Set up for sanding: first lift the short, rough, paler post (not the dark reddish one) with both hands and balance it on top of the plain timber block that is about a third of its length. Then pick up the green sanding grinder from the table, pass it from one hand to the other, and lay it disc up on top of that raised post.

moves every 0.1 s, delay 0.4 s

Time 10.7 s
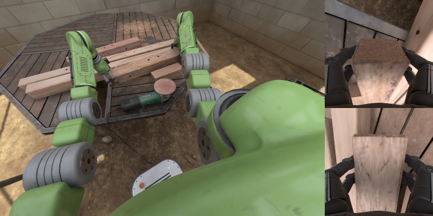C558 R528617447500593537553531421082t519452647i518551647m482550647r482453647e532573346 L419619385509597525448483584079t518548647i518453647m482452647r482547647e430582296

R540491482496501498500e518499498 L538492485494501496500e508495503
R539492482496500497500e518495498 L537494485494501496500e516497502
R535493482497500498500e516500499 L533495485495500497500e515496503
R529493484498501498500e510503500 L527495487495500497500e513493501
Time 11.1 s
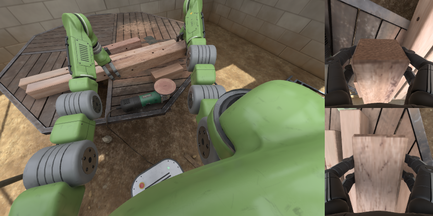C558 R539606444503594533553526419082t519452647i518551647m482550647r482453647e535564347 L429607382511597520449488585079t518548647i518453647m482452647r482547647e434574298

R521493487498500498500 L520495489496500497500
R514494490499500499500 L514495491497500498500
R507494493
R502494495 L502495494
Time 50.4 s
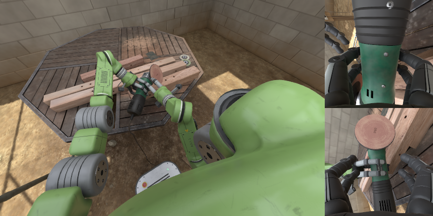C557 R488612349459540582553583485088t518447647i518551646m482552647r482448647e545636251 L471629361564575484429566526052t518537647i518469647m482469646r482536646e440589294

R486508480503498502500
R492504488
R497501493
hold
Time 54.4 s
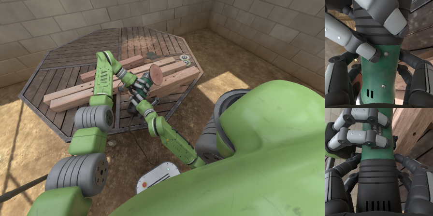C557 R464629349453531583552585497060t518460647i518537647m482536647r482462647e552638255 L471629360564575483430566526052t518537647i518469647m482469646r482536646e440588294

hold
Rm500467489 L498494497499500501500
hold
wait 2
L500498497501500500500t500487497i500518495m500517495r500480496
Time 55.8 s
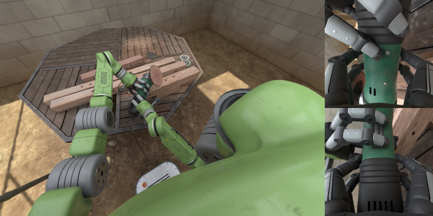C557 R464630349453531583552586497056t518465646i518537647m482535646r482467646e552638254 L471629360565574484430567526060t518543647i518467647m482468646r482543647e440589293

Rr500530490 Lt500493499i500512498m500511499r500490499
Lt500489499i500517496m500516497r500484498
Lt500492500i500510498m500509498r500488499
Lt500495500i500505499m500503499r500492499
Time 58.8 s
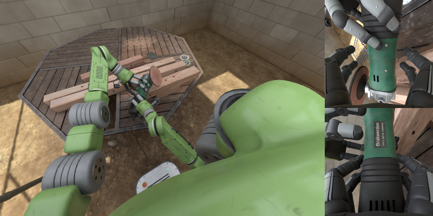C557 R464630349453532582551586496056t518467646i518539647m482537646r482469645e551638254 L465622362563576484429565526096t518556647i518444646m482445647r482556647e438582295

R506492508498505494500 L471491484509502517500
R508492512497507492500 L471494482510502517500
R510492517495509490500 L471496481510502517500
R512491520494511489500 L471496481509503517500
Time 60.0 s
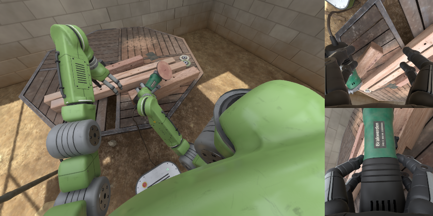C557 R474630367486556582567566466056t518467646i518539647m482538646r482469645e531636271 L429607352504599516411496545096t518556647i518444646m482444647r482556647e439578272

R512490523491513488500e483486521 L494498493e500509499
R512490524491513488500
R512490525490513488500 L499499497
R512492525490513488500
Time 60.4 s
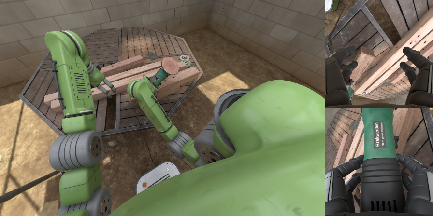C557 R481628377511566574569548446056t518467646i518539647m482538647r482469646e518629284 L422606348491597524413481546096t518556647i518444646m482444647r482556647e440583266

R512492525491513488500
R512493524491514489500
R511493521493513490500
R509493518495510491500
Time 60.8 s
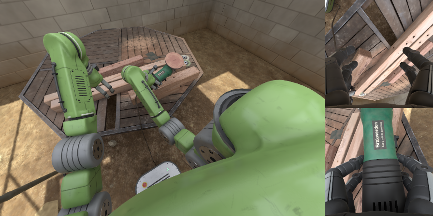C557 R487628388535571561565528430056t518467645i518539647m482539647r482469646e509620297 L420606347488596525414477545096t518556647i518444646m482444647r482556647e440585266

R506492513496508493500
R504491509497506495500
hold
R499491499501503499500
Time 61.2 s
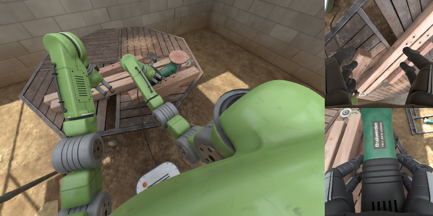C558 R493629398556571544555508417056t518466645i518538647m482538647r482469646e502608311 L420606347488596525414477545096t518556647i518444646m482444647r482556647e440585265

hold
hold
L500499497
hold
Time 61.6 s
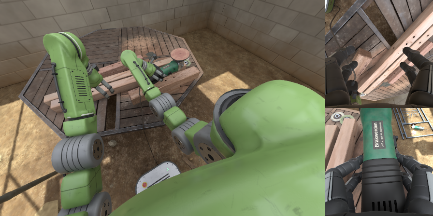C558 R496629403563568536550500413056t518466645i518538647m482538647r482469646e499603317 L420606347488596525414477545096t518556647i518444646m482444647r482556647e440585265

L500500497
L500500497
hold
hold
R496495497499504502500
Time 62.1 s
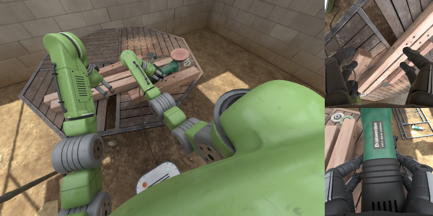C558 R496629403564568536550500413056t518466645i518538647m482538647r482469646e499603318 L420606347488596525414477545096t518556647i518444646m482444647r482556647e440585265

R493500496498505504500
R491507495497506506500
R490511496497506507500
R492512496498506505500
R495510497
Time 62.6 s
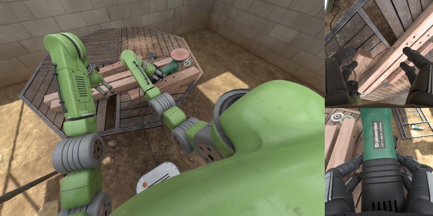C557 R495629403563569535549500413056t518466645i518538647m482538647r482469646e499602318 L420606347488596525414477545096t518556647i518444646m482444647r482556647e440585265

R497507497
R498504497501502500500
R498502497
R498502497
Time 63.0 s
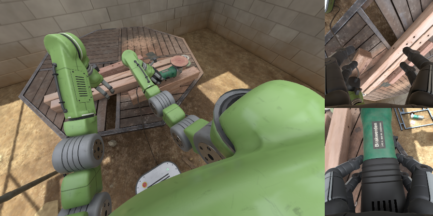C558 R492637402559576528545499411056t518466645i518538647m482538647r482469646e498602320 L420606347488596525414477545096t518556647i518444646m482444647r482556647e440585265

R499501497
R499499497 L500499498
R500499496
hold
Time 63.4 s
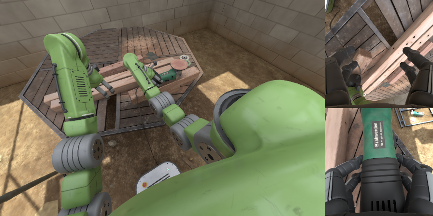C557 R492642402559576528544499410056t518466646i518538647m482537647r482468646e498604320 L420606347488596525414477545096t518556647i518444646m482444647r482556647e440585265

hold
hold
R498493497500500500500
hold
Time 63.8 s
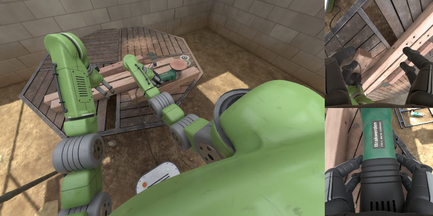C557 R492643402559575528544500410056t518465646i518537647m482536647r482468646e498604321 L420606347488596525414477545096t518556647i518444646m482444647r482556647e441585266

R499494498
hold
R498493497500500500500
hold
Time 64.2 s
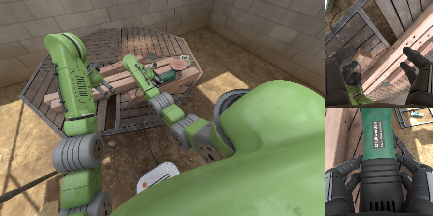C557 R492643402559576528544499410056t518465646i518537647m482536647r482467646e498604321 L420606347488596525414477545096t518556647i518444646m482444647r482556647e440585266

hold
hold
R498493497500500500500
hold
hold
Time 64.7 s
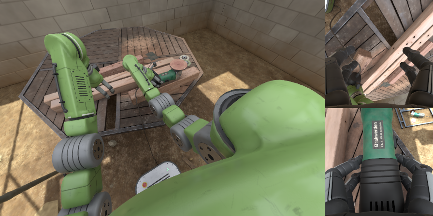C557 R492642402559576529545499411056t518465646i518537647m482536647r482467646e498605320 L420606347488596525414477545096t518556647i518444646m482444647r482556647e440585266

R499494497
hold
R501499498t500512498i500478496m500479496r500519496
Rt500501500i500498500m500498500r500502500
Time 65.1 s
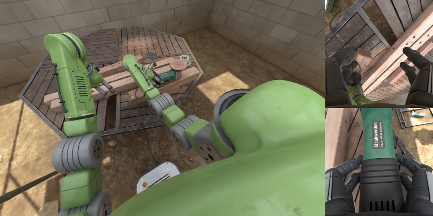C557 R491642401558576529545499411056t518465646i518537647m482536647r482467646e498605320 L420606347488596525414477545096t518556647i518444646m482444647r482556647e440585266

R500498498t500499500i500501500m500501500r500499500
Rt500499500i500501500m500501500r500499500
Rt500498500i500501500m500501500r500499500
Rt500497500i500501500m500501500r500498500
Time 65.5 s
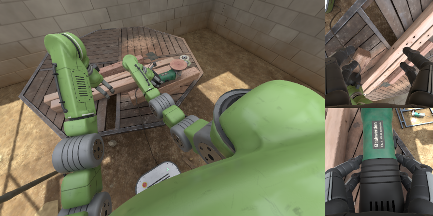C557 R492643401558576529545499411056t518465646i518537647m482536647r482467646e498605319 L420606347488596525414477545096t518556647i518444646m482444647r482556647e440585266

Rt500492500i500507499m500506499r500489500
Rt500489501i500513499m500511499r500485500
Ri500510499m500511498r500488500
Ri500504500m500507499
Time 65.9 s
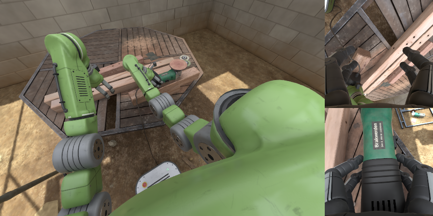C557 R492642402559576529545500411062t518463646i518540647m482540648r482465646e498605320 L420606348488596525414477545096t518556647i518444646m482444647r482556647e440585266

Rt501498500m500504499
Ri500499500m500501500
R499498498i500499500
R498496499500502500500m500499501
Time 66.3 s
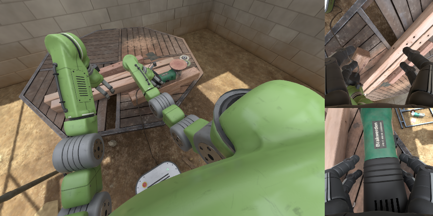C557 R492642402559576529545499411083t518452647i518551647m482550647r482452647e498605321 L420606348488596525414477545096t518556647i518444646m482444647r482556647e440585267

R495490498500503500500m500498501
R492481496m500497501
R489473493m500497500
R486466492
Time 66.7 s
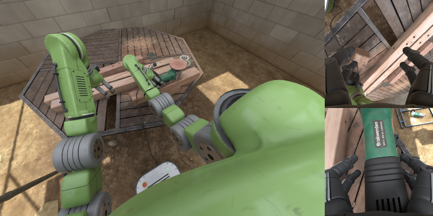C557 R491642402558576529545499411084t519450647i518550647m482554646r482451647e498605321 L420606348488596525414477545096t518556647i518444646m482444647r482556647e440585267

R486461492m500496500
R488459493
R492461495m500499500
R495466496
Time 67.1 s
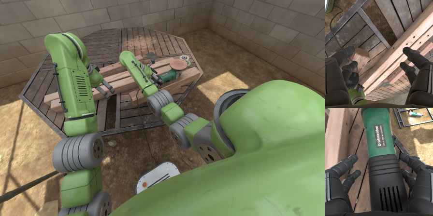C557 R489636401559576527543499410084t519450647i518550647m482553647r482450647e496600321 L420606348488596525414477545096t518556647i518444646m482444647r482556647e440585266

R496472497
R497478497
R498485497
hold
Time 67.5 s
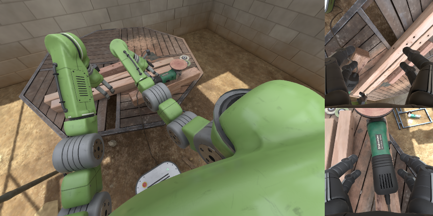C557 R484620399559576527543499410084t519450647i518550647m482550647r482450647e493589322 L420606348488596525414477545096t518556647i518444646m482444647r482556647e441585267

hold
R500499499
hold
hold
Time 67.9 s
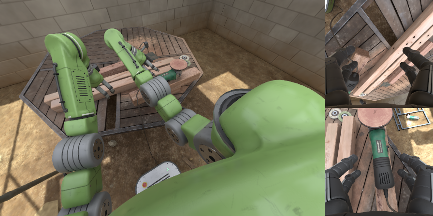C557 R483611398559576527543499410084t519450647i518550647m482550647r482450647e492582322 L420606348488596525414477545096t518556647i518444646m482444647r482556647e440585267

hold
R505502500499498503500
R510505502496496506500
R517509504494493509500
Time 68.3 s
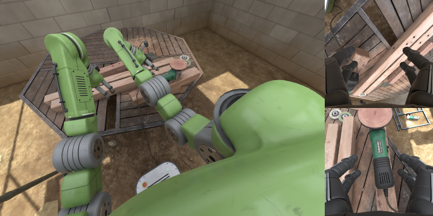C557 R483610398559576527543499410084t519450647i518550647m482550647r482450647e492582322 L420606348488596525414477545096t518556647i518444646m482444647r482556647e440585266

R521510506492492512500
R523512507491491513500
R522511508491491513500
R522512507492491513500
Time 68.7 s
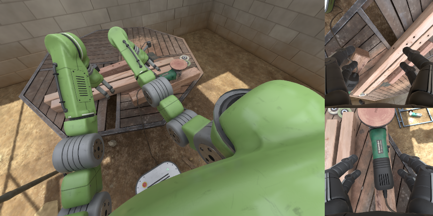C557 R485612399554580526546498411084t519450647i518550647m482550647r482450647e494583322 L420606348488596525414477545096t518556647i518444646m482444647r482556647e441585267

R522511507492491513500
R522513507492491513500
R521516507492491513500
R516524506495494509500
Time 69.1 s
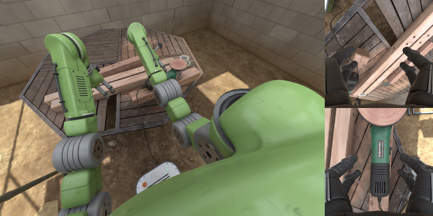C557 R494618403535591521558497418084t519450647i518550647m482550647r482450647e504588325 L420606348488596525414477545096t518556647i518444646m482444647r482556647e440585266

R510530504498497504500
R504529501
R501523500500500500500
R500517501
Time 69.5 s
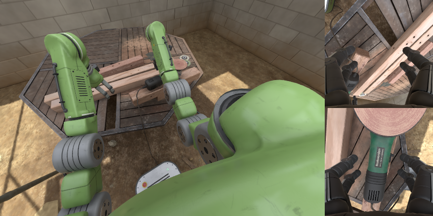C557 R502625406515598514568500427084t519450647i518550647m482550647r482450647e514591328 L420606348488596525414477545096t518556647i518444646m482444647r482556647e440585266

R499513501
R499509501
R499506500
R499502499
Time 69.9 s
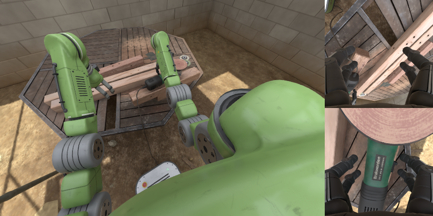C557 R504636407513598512569500428084t519450647i518550647m482550647r482450647e517598329 L420606347488596525414477545096t518556647i518444646m482444647r482556647e440585266

hold
hold
hold
hold
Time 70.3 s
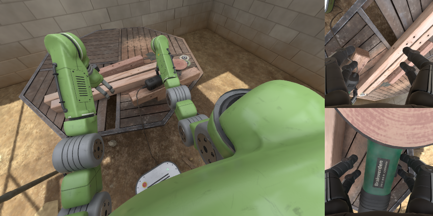C557 R504640408513598512569500428084t519450647i518550647m482550647r482450647e516600329 L420606347488596525414477545096t518556647i518444646m482444647r482556647e440585266

R500499499
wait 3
R498498498
R496498496
R494499495
R494500495
R495499496
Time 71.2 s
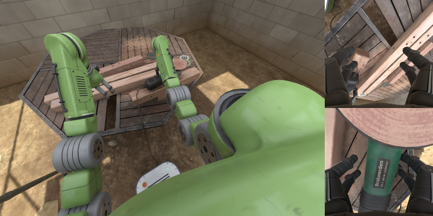C557 R504640408513598513569500428084t519450647i518550647m482550647r482450647e516600329 L420606347488596525414477545096t518556647i518444646m482444647r482556647e440585266

R497498496
R497499496
R496499496
R496499496
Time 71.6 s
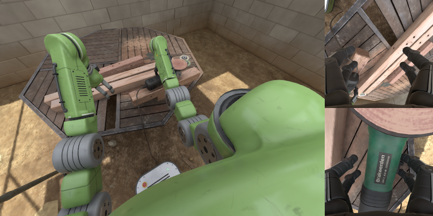C557 R501640407513598513569500428084t519450647i518550647m482550647r482450647e516601329 L420606348488596525414477545096t518556647i518444646m482444647r482556647e440585266

R497499497i500499500
R498499498
hold
R501499499
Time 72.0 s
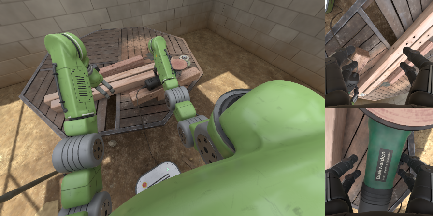C557 R500640406513598513569500428084t519450647i518550647m482550647r482450647e515601328 L420606347488596525414477545096t518556647i518444646m482444647r482556647e440585266

R503498500
hold
R501499499
hold
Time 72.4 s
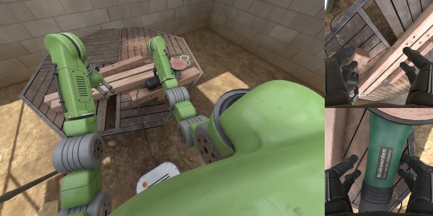C557 R500640406513598513569500428084t519450647i518550647m482550647r482450647e515601328 L420606348488596525414477545096t518556647i518444646m482444647r482556647e440585266

hold
R501493498
R502487497
R502478496
R501472496
